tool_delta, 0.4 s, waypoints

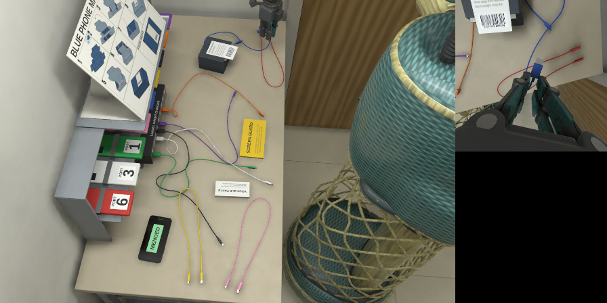R 159 1244 1322, -2 100 0, 62 1 78, 15. Base. Camera 1396, 0 85 52, 100 0 0

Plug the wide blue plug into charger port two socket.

R442383558500500446493
